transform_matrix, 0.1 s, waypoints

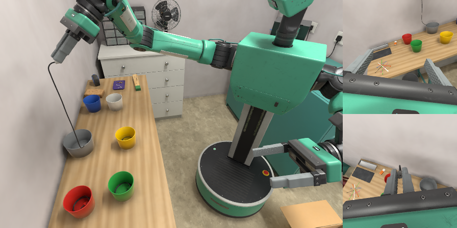R 747 -454 492, 73 -23 -64, -29 -96 1, 11. L 641 91 322, 53 -80 -27, -83 -42 -38, 110. Camera 974 48 693, -64 -42 -65, -55 83 0
right matrix: 0.619 -0.289 0.731 0.747 -0.179 -0.957 -0.226 -0.454 0.765 0.009 -0.644 0.492; gripper: 0.011
left matrix: -0.191 -0.825 0.531 0.641 -0.420 -0.420 -0.804 0.091 0.887 -0.377 -0.267 0.322; gripper: 0.110

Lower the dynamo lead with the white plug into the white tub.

right matrix: 0.619 -0.288 0.731 0.744 -0.179 -0.957 -0.226 -0.456 0.765 0.009 -0.644 0.492; gripper: 0.000
left matrix: -0.196 -0.830 0.523 0.641 -0.418 -0.411 -0.810 0.091 0.887 -0.378 -0.266 0.323
